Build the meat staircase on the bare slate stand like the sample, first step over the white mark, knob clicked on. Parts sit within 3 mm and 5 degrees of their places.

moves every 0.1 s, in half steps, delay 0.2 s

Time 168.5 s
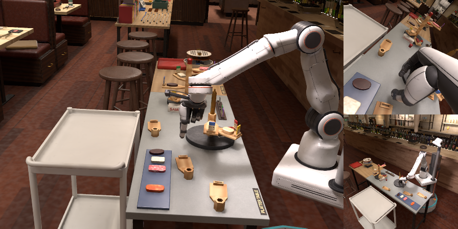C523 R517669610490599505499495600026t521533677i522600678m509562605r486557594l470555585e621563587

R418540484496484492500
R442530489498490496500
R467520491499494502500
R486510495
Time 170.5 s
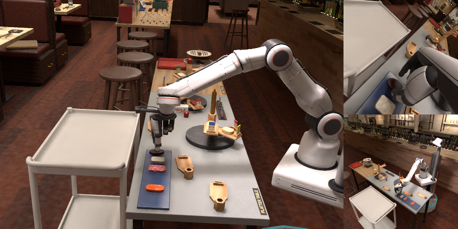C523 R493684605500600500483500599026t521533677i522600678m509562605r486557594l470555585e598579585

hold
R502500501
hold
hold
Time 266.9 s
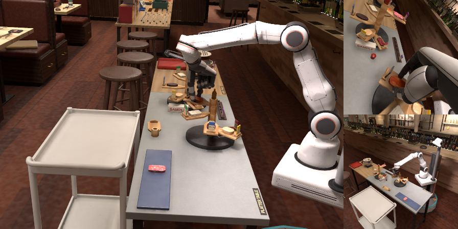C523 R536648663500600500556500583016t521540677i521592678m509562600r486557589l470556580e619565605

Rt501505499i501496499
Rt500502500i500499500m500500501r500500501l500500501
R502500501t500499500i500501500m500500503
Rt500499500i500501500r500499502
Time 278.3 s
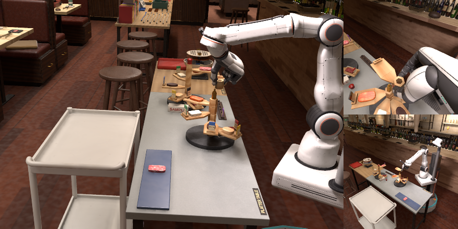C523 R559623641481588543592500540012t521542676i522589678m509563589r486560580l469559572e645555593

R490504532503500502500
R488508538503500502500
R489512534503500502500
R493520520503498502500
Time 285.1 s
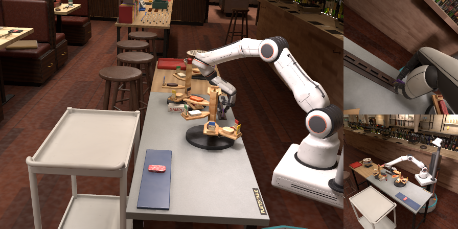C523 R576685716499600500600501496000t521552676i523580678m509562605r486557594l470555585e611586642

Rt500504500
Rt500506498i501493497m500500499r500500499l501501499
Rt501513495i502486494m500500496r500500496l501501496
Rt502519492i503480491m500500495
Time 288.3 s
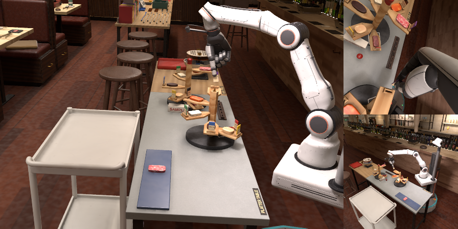C523 R558629694511590458534536587000t521556676i523575678m509564590r486560580l469559573e623568624

R498504486
R501500496499498502500
R501498498499500502500
hold
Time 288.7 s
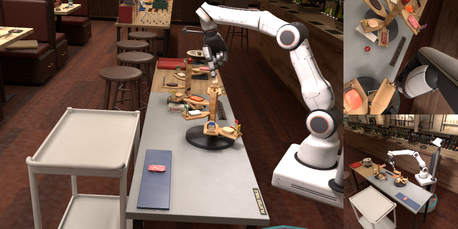C523 R556630689517588456524539589000t521556676i523575678m509564590r486560580l469559573e622568622

R503500500
R503504500
R501506498
R501508498501500498500
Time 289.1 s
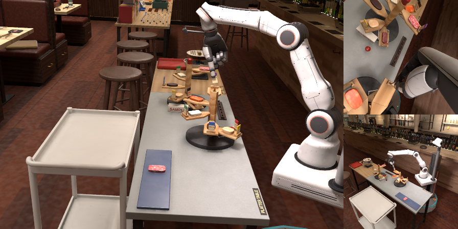C523 R557630689517588456524540589000t521556676i523575678m509564590r486560580l469559573e623568622

R500508500
R500508500
R503508500500502500500
R504508498
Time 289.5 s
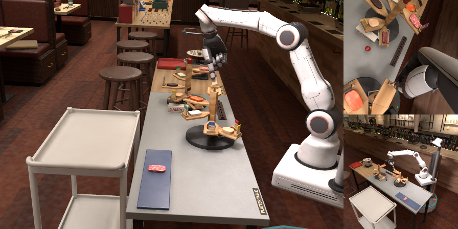C523 R556632689518588456524539589000t521556676i523575678m509564590r486560580l469559573e622568622

R504506498
hold
hold
hold
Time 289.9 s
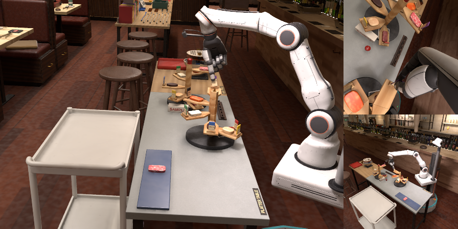C523 R557634689517588456525539588000t521556676i523575678m509564590r486560580l469559573e622568622

R500500500503500500500
R500498500507498497500
R500496497511498498500
R499496492516496499500
R498494486523494499500
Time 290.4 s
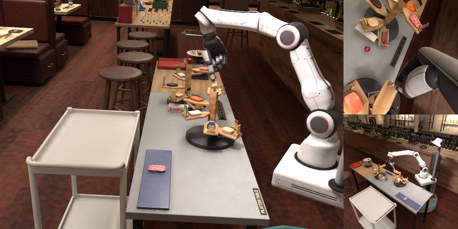C523 R556634689518589458525537589000t521556676i523575678m509564590r486560580l469559573e622568622

R495494482528494498500
R499496480532496500500
R503498482531496505500
R509498484528496512500
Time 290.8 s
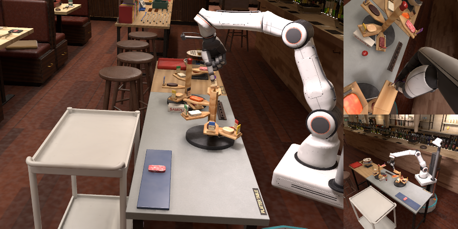C523 R556633688521594473522522595000t521557676i523576678m509564590r486560580l469559573e626564615

R513498485523496519500
R516500487518498523500
R516504491513500524500
R512506494507500517500
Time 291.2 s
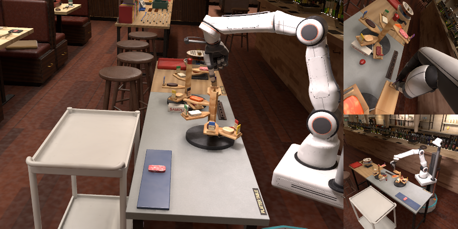C523 R556633686513599495518503598000t521557676i523576678m509564590r486560580l469559573e637558605

R508504496503500510500t503517494i503481493m500500499r499501499
R504504498
R503502500
R503502500500500500500
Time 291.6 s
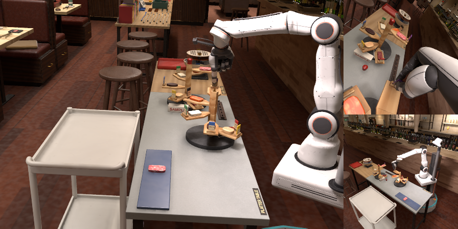C523 R558635685500600501518498598000t521557676i523576678m509564589r486560579l469559573e646556600

hold
hold
R501500498503500500500
Rt503513496i503486495
R501500498502500501500t501505499i501495499
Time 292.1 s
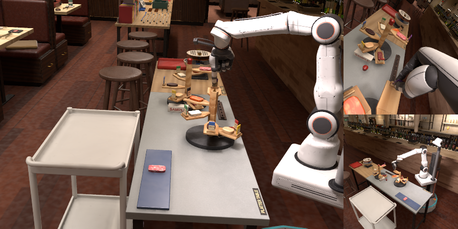C523 R558635685500600502518498598000t521556676i523575678m509564589r485561579l469559573e646555600

R501502498t500499500i500501500l500500501
Rt500499500l500500501
Rt500498499i500501499l501500500
Rt500498500i499502500l501500500
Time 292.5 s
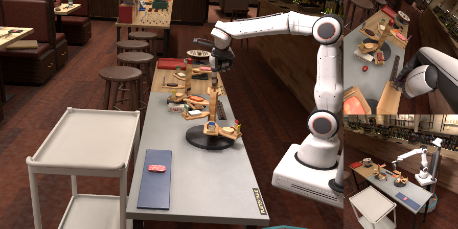C523 R558635684499600503518497598000t521555676i523577679m509564589r485561579l469559573e647555600

Rt500494500i499507500m500499502r500499502l501499501
Rt500493501i499508500m500500503l500499502
Rt500496501m500498510r500497509l501496505
Rm500499506r500498506l501497508
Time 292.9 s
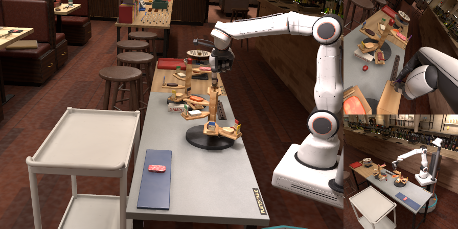C523 R558635684500600503518497598001t521550676i523581678m509564590r485560580l469559573e646555600

Rm499499509
Rm499500508r500500503l501500505
hold
Rr500500503l501500503
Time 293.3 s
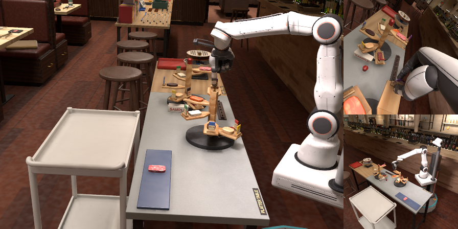C523 R558635684500600503518497598005t521548677i522586678m509562598r486558587l469555581e646555600

R501500496m500500501r500500503
R500500493m500500501r500500503
R501498491r500500503
R501498491
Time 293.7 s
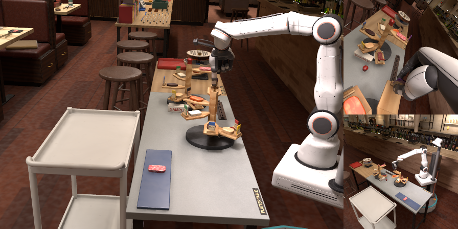C523 R558635684500600503518497598005t521548677i522586678m509562605r486558591l470555584e646555600

hold
hold
hold
hold
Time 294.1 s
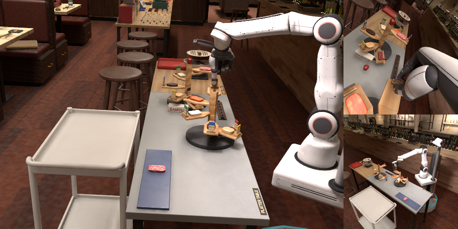C523 R557635683500600503518497598005t521548677i522586678m509562605r486557594l470555585e647555599

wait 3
R503478500
R500456497t500497500i499502500
R490448486t500492500i499507500
R479454468t500487500i499513500
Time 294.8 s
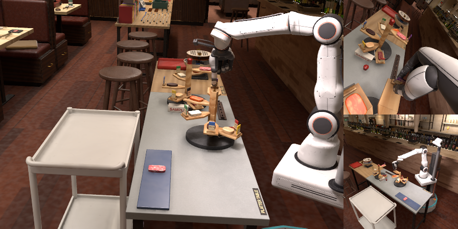C523 R558634683500600503518497598005t521548677i522586678m509562606r486557594l470555585e647555599

R461468444501498498500t500488500i499512500
R448486424
R445504415498496499500
R445516411497496500500i500501500
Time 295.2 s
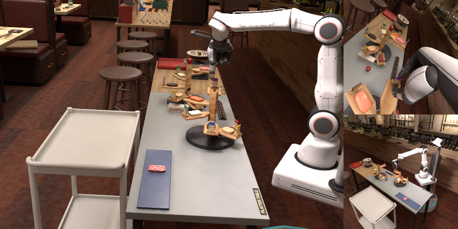C523 R553624676500600504517496598022t521536677i522597678m509562606r486557594l470555585e647555598

R451524410497494500500
R454530409497494500500
R457534411497494500500
R460538414494496501500
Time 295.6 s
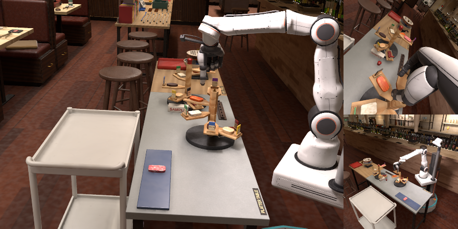C523 R541627657500600504515496599026t521533677i522600678m509562606r486557594l470555585e641556597

R460542411494496501500
R463540413497494500500
R463542413497494500500
R462544415497494500500
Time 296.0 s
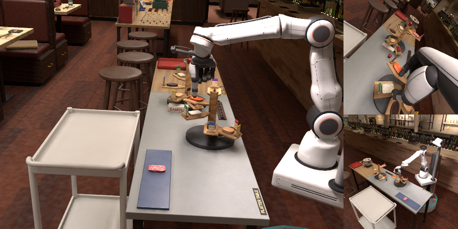C523 R531635637500600503511497599027t521533677i522600678m509562606r486557594l470555585e635558595

R461544416
R460544414496496502500
R461544416496496502500
R460544418496496502500
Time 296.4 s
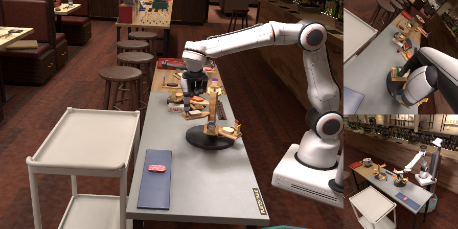C523 R522644618500600503508497600027t521533677i522600678m509562606r486557594l470555585e626561590

R459544420497496500500
R459544420497496500500
R456548420
R453550424496498502500
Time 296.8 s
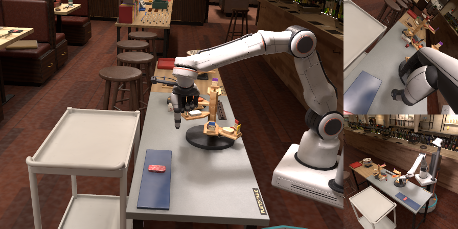C523 R513654599500600501505499600027t521533677i522600678m509562606r486557594l470555585e615566584

R456552427
R456556430499498502500
R460564438499498502500
R467566453
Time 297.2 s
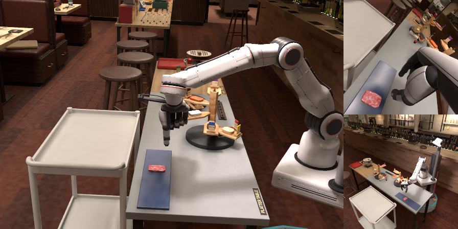C523 R503666582500600501504499600027t521533677i522600678m509562606r486557594l470555585e603576576

R481556472
R492538490
R500518500
hold
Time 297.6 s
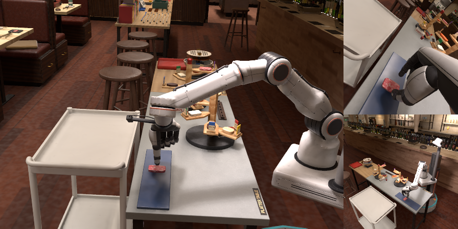C523 R495680570501600501503499600027t521533677i522600678m509562606r486557594l470555585e593587570

hold
R502498501
hold
R502508501500498500500
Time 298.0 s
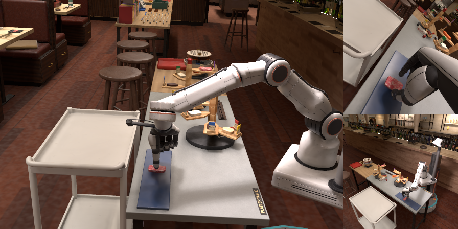C523 R495682570500600500503500600027t521533677i522600678m509562606r486557594l470555585e593588570

R499528502
R499536502
R500526503
R503510502499500502500
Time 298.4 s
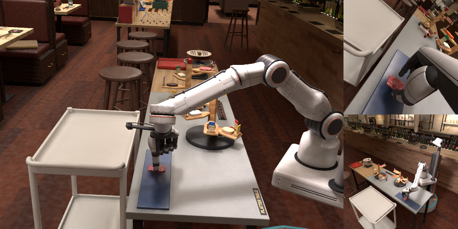C523 R495688570500600500502500600027t521533677i522600678m509562606r486557594l470555585e591590569

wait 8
R502500501
hold
hold
Rt501504500i500498500
R504498501t501507500i500496500
hold
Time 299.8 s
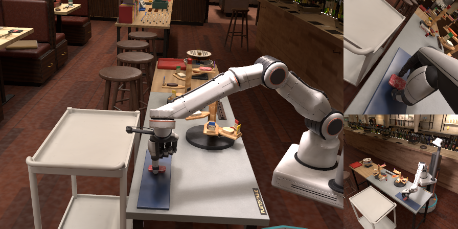C523 R495689571500600500502500600026t521533677i522600678m509562606r486557594l470555585e591590570

R503498500t500506500i500495500
Rt500502499i500497499
Rt500505498i500493498m500500496r500500497l501501497
Rt500505498r500500496l501501496
Rt500507499m500500495r500500496
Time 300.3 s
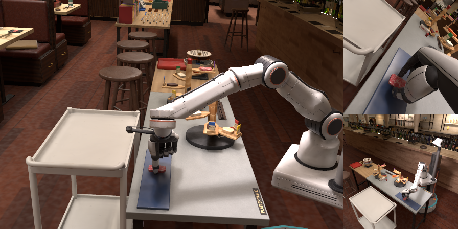C523 R495689571500600500502500600020t522538677i522598678m509562605r486557594l470555585e591590570

Rm500500495r500500496l501501496
Rr500500496
Rm500500496r500501496l500501497
Rm500500496r500501496l500501497
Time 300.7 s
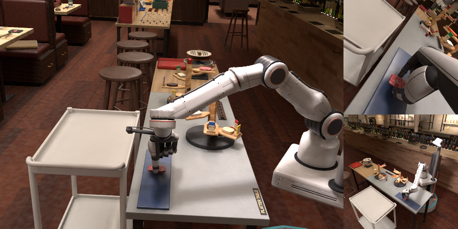C523 R495689570500600500502500600019t521539677i521596677m509562599r486558588l470557579e591590570

R503494502
R505480506500496500500m500501496r500501497l500501497
R507460515500492500500
R516442536500482500500
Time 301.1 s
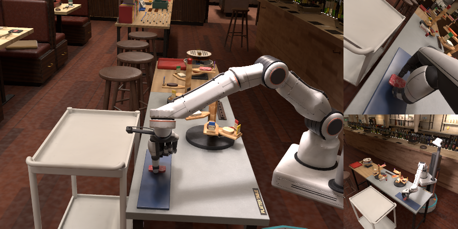C523 R495689571500600500502500600019t521539677i521596677m509562594r486558584l470558576e592590570

R526432557500470500500r499502499
R534426570499466502500
R535426576500464500500
R535428578500464500500
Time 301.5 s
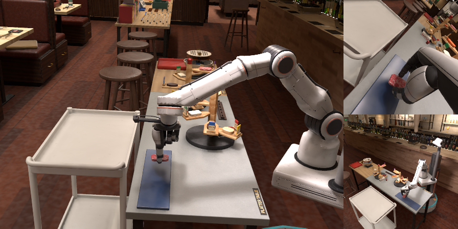C523 R499676580500600499484500599019t521539677i521596677m509563592r486560582l469559574e605574578

R535430578500466500500
R538430582502466501500
R538430582502466501500
R538432582502468501500
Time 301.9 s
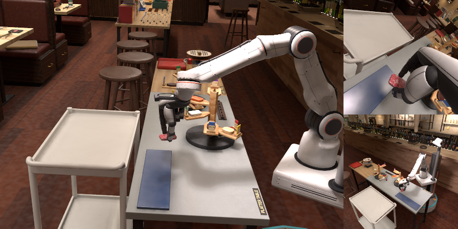C523 R505663595500600499461501592019t521539677i521596677m509563592r485560582l469559574e618564585

R539434581502470501500
R541436585500470500500
R542440583500472500500
R544440587502472501500
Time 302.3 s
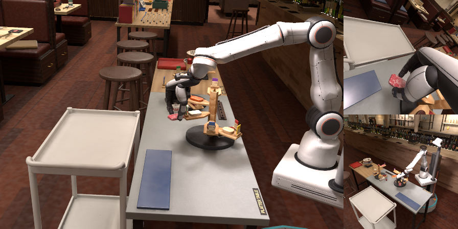C523 R513649613500600500439500579019t521539677i521596677m509563592r485560582l469559574e637557592

R545444585502472501500
R549446588502474501500
R550452586502474501500
R552460583503474500500
